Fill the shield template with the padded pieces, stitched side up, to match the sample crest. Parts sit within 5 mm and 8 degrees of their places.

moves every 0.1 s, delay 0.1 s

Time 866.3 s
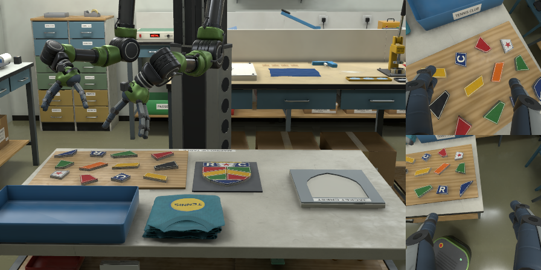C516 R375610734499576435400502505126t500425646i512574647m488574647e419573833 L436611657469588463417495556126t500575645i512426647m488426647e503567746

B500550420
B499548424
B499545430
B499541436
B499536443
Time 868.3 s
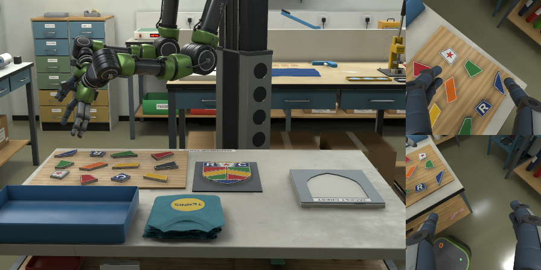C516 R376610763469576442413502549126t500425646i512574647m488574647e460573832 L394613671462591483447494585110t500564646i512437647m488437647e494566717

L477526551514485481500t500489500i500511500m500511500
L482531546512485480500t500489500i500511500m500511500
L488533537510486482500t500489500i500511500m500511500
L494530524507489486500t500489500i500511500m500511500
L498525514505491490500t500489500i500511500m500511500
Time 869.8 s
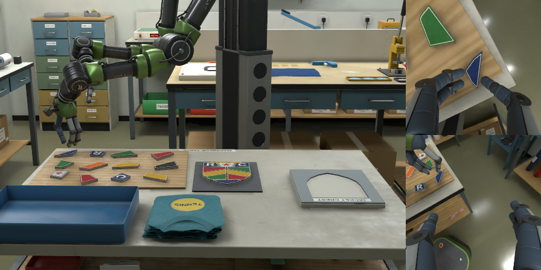C516 R376610763470576442413502549126t500425646i512574647m488574647e460573832 L385632695500600500424500565032t500524644i512475645m488475645e476559718

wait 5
L501498501
hold
hold
hold
L501509501
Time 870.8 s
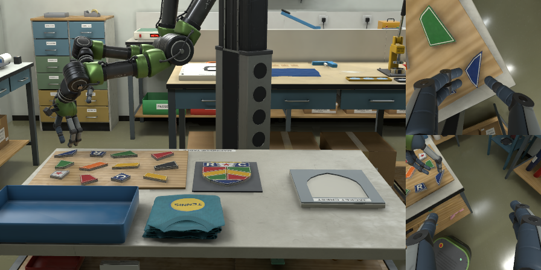C516 R376610763470576442413502549126t500425646i512574647m488574647e460573832 L385632695500600500424500565040t500529645i512472646m488472646e476559718

L501518501501500500500
L501524501
L501521500
L501515500
L501509500
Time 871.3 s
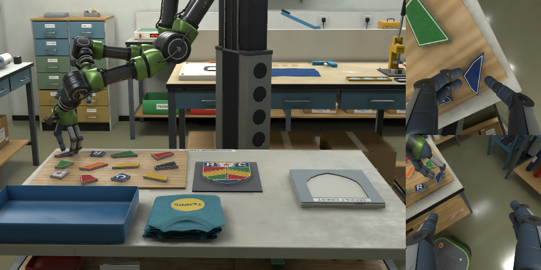C516 R376610763470576442413502549126t500425646i512574647m488574647e460573832 L385640695500600501424500565040t500529645i512472646m488472646e474557717

hold
hold
hold
hold
Lt500493500i500507500m500507500
Lt500489500i500511500m500511500
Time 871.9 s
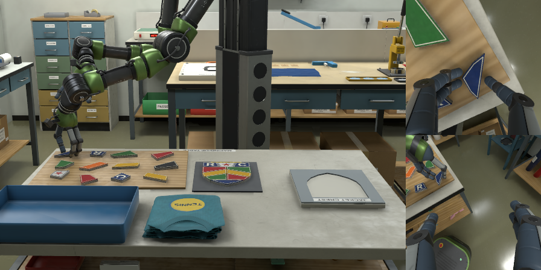C516 R376610763470576442413502549126t500425646i512574647m488574647e460573832 L385641695500600500424500565039t500529645i512472646m488472646e473556716

L501500501t500488500i500511500m500511500
Lt500498500i500501500m500501500
Lt500497498i500502499m500502499
Lt500495497i500503498m500503498
hold
Lt500494499i500505499m500505499
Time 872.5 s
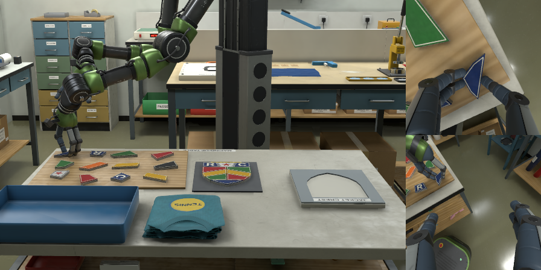C516 R376610763470576442413502549126t500425646i512574647m488574647e460573832 L385641695500600501424500565026t500521645i512479646m488479646e473556716

L502497501
L502491501
L503484499500499501500m500505499
L507476495500496503500
L515470488500492507500
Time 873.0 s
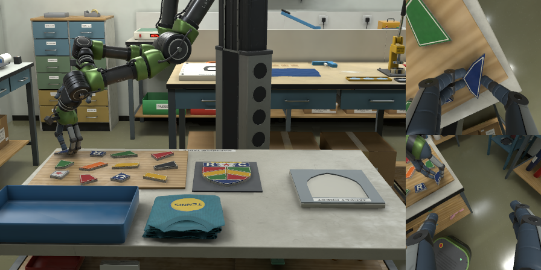C516 R376610763470576442413502549126t500425646i512574647m488574647e460573832 L385638695499600500424499564025t500521645i512479646m488479646e474557717

L529466481499487510500
L545467473498483512500
L559472468497480512500
L569480465496479512500
L573487465496478510500
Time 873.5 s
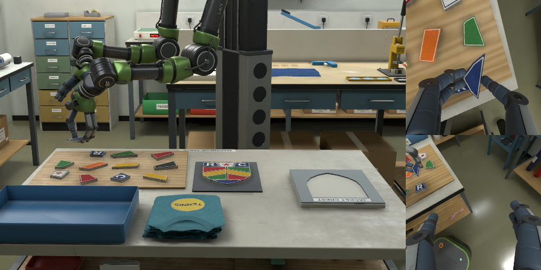C516 R376610763470576442413502549126t500425646i512574647m488574647e460573832 L400625685484599496412488547025t500521645i512479646m488479646e496568723

L575491466496478508500
L575494467497478506500
L576496468497478504500
L576498468497478503500
L577499469498477502500
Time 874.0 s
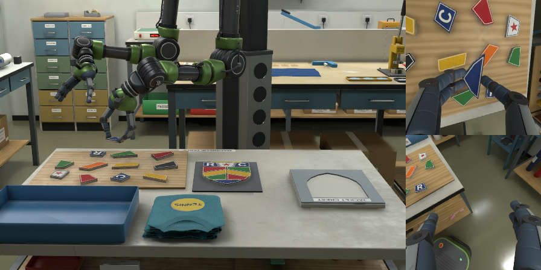C516 R376610763470576442413502549126t500425646i512574647m488574647e460573832 L432621670477596485404479517025t500521645i512479646m488479646e521573736

L577499470498477501500
L578499472498477500500
L578500473499477499500
L578500475499476499500
L578500476500475499500
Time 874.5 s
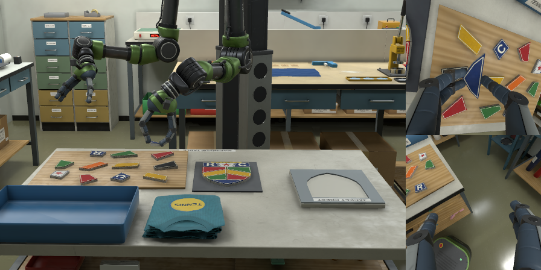C516 R376610763470576442413502549126t500425646i512574647m488574647e460573832 L465621658481595476404477485025t500521645i512479646m488479646e529572751

L579500477500475499500
L580500478500475498500
L581500479501476498500
L581500481501476498500
L581501483502476498500
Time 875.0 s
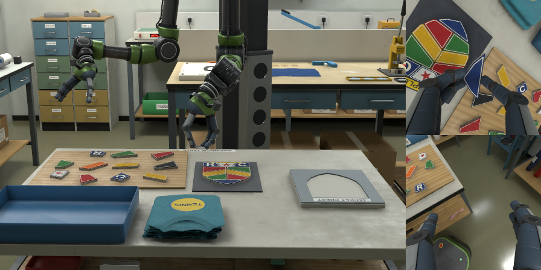C516 R376610763470576442413502549126t500425646i512574647m488574647e460573832 L499621648491596472415478452025t500521645i512479646m488479646e524571758

L581501484502475498500
L582501486503476499500
L583501487503476499500
L583502489504476499500
L583503490505476499500
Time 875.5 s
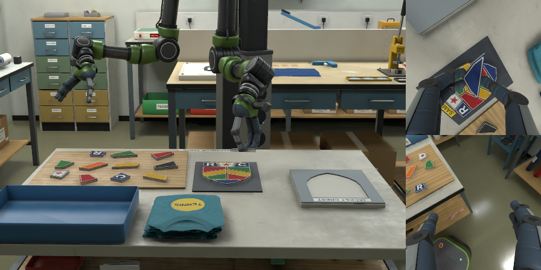C516 R376610763470576442413502549126t500425646i512574647m488574647e460573832 L534621642501597475437481425025t500521645i512479646m488479646e519572752

L583504492507477500500
L584506493508477501500
L583508494509477502500
L582511495511476503500
L576515496512477504500
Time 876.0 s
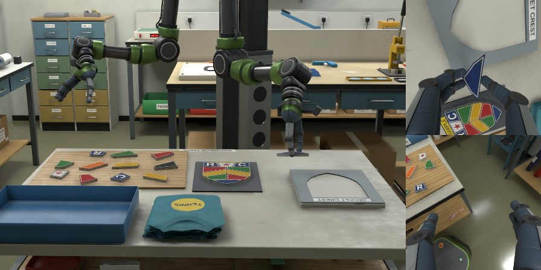C516 R376610763470576442413502549126t500425646i512574647m488574647e460573832 L569624639506599487467490406025t500521645i512479646m488479646e523573737

L566520498513479504500
L550524500513482504500
L532525501511486503500
L517521501508491502500
L507513501
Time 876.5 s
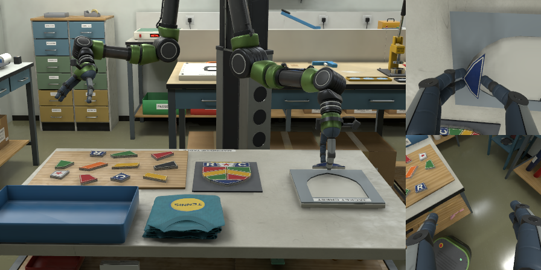C516 R376610763469576442413502549126t500425646i512574647m488574647e460573832 L592633638500600506494506400025t500521645i512479646m488479646e538570720

hold
hold
hold
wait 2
L500499501
hold
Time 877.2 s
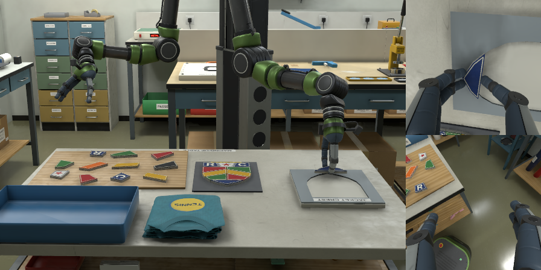C516 R376610763469576442413502549126t500425646i512574647m488574647e460573832 L593636638500600509496509400025t500521645i512479646m488479646e539570718

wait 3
L500499501499499500500
L499499499498499500500
L497499498497499500500
L497500498497499499500
L498503499
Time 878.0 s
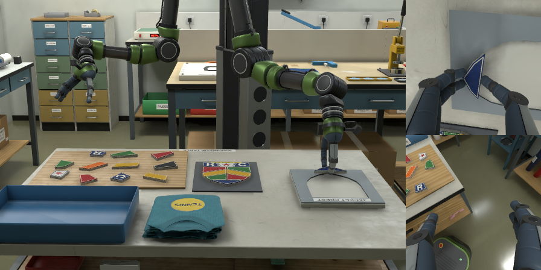C516 R376610763469576442413502549126t500425646i512574647m488574647e460573832 L592636637500600506497506400025t500521645i512479646m488479646e539570718

L500505500499500500500
L500507501
L501506501
L501505502
L501503502
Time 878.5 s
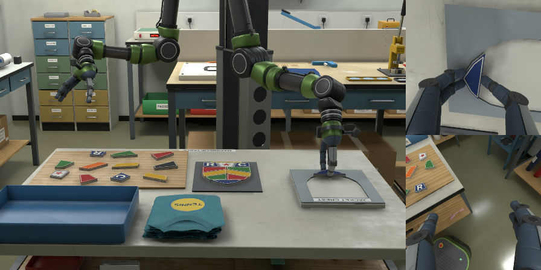C516 R376610763469576442413502549126t500425646i512574647m488574647e460573832 L592638637500600505497505400025t500521645i512479646m488479646e538570718

L500501503
L500500503
hold
hold
hold
Lt500496499i500503500m500503500
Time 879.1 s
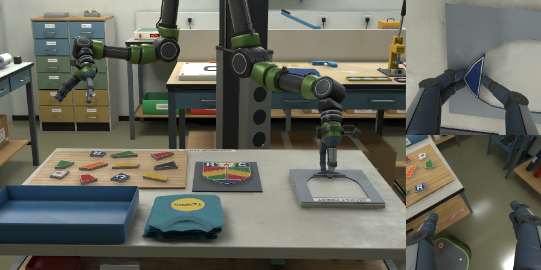C516 R376610763469576442413502549126t500425646i512574647m488574647e460573832 L592639638500600505497505400025t500522645i512479646m488479646e538570719

Lt500499500i500501500m500501500
Lt500501500i500499500m500499500
Lt500502500i500497500m500497500
Lt500503500i500495500m500495500
Lt500505500i500493500m500494500
Li500493500m500493500
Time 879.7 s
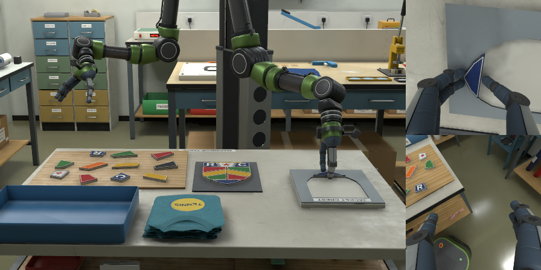C516 R376610763470576442413502549126t500425646i512574647m488574647e460573832 L592639638500600505497505400031t500525646i512476646m488477646e538570719

Li500494500m500494500
Lm500495500
hold
L501497501m500498501
L501492501i500499501m500501501
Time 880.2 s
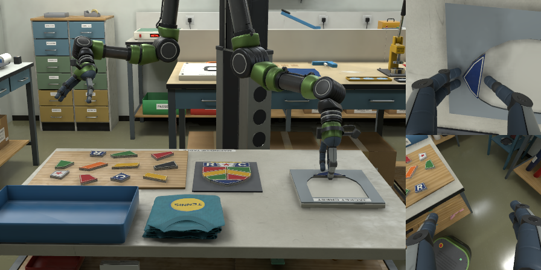C516 R376610763469576442413502549126t500425646i512574647m488574647e460573832 L592639638500600505497505400041t500528646i512470646m488470646e538570719

L498483501498501499500i500501500m500503500
L490471499494503498500i500503500
L476463497490505497500
L457463493486508495500
L439469492485510495500
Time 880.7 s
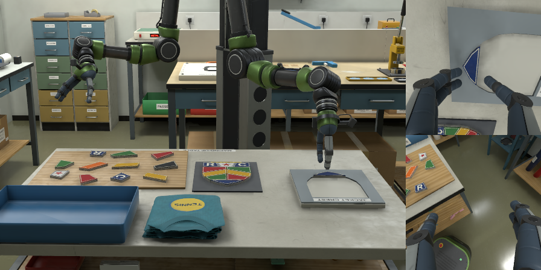C516 R376610763469576442413502549126t500425646i512574647m488574647e460573832 L587629636503600498494498400039t500528646i512472647m488472646e535571722

L427477491485512496500
L422483491487513498500
L420489491489513499500
L420492492491513500500
L420495494493514501500
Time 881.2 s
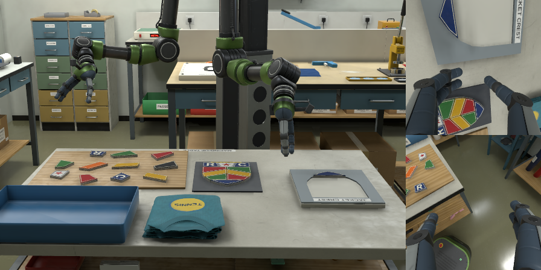C516 R376610763469576442413502549126t500425646i512574647m488574647e460573832 L555621631506597478476480405039t500528646i512472646m488472646e523573738

L420496495494514502500
L420498496495515502500
L419498496496515502500
L419499497497516502500
L419500497498516503500
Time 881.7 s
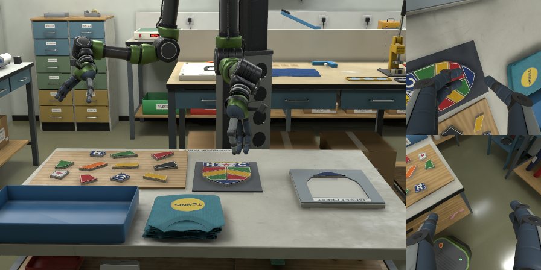C516 R376610763469576442413502549126t500425646i512574647m488574647e460573832 L520619629500595469456472414039t500528646i512472646m488472646e522573747

L419501498499515503500
L419501499500515503500
L419500499501515502500
L418500500501515502500
L418501501502515501500
